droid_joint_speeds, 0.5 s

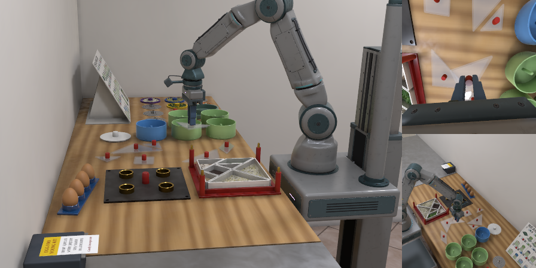R joints 18 19 -20 112 8 50 -49, 427 -255 117, 0 -1 -100, 13 -99 1, 14. Torso joints 457. Base. Camera 672 1470 609, -15 -94 -30, -99 15 2

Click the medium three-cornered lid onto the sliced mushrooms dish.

[-0.51, -0.22, -0.19, 0.29, -0.03, -0.07, 1.72, 1.00, 0.000, 0.000, 0.000, 0.000]
